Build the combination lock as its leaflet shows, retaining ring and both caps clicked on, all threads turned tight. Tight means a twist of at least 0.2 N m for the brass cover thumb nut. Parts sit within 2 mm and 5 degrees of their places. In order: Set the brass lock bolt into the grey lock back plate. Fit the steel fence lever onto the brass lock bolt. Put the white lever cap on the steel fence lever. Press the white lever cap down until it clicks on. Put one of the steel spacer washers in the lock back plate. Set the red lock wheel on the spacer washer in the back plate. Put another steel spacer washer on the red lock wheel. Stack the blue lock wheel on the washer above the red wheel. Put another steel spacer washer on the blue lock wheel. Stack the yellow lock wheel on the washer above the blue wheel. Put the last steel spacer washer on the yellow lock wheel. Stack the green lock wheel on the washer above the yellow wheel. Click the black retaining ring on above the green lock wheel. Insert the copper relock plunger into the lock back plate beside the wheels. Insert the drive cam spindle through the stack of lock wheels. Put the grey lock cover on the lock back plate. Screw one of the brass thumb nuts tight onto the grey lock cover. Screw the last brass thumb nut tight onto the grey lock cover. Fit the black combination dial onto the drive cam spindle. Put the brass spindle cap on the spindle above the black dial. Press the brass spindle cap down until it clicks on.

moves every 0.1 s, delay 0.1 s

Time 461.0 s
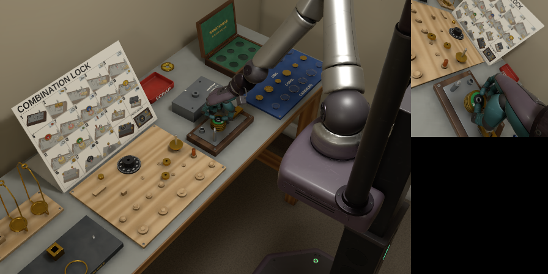C546 R512808569503600498402503519012t517527607i518564608m506545563r490543556l478542551e585682567

hold
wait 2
Rt500507497i501494497
R501497499t500500499i500500499
Rt500498500i500502500
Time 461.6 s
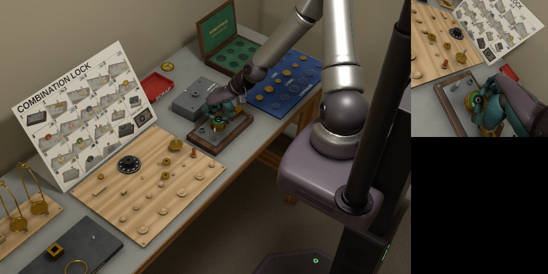C546 R512808569503600498402503519012t517527608i518564608m506545563r490543556l478542551e585681567

Rt500495500i500505500
Rt500497500i499506500m500499503r500499502l500499502
Rt500499499m500498507r500497504
Rt500501499i500501500m500498507r500497504l501498505
